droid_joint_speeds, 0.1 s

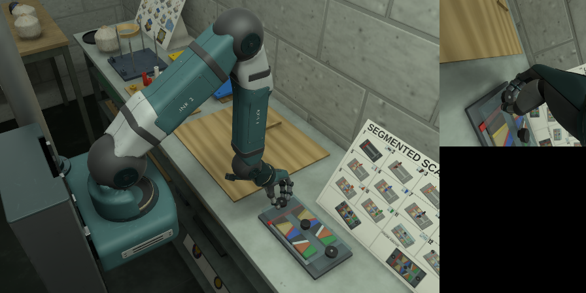R joints 2 48 134 -42 -30, 492 -22 58, 12 -30 -94, 93 36 1, 27, tips 15 23 125, 24 66 126, 6 65 126. Torso joints 789. Base. Camera -55 -600 939, 38 65 -65, 86 -52 -2

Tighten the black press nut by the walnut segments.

[0.05, -0.06, -0.09, 0.35, 0.68, 0.90, 0.023, 0.109, -0.074, -0.011, -0.063, -0.031, -0.010, -0.052, -0.036, 0.000, 0.000, 0.000, 0.00]
